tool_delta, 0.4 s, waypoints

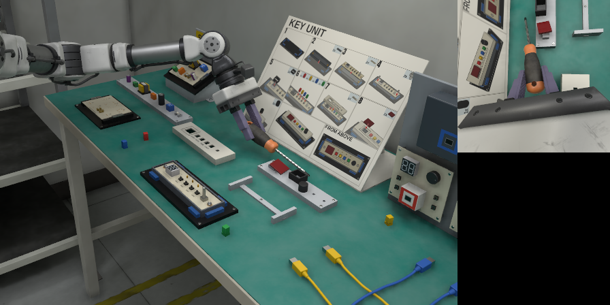R 71 549 1072, 44 81 -40, -67 0 -74, 32. Base. Camera 602, 1 49 87, 100 -2 0

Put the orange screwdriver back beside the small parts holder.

R475500521500499500496 B500500500
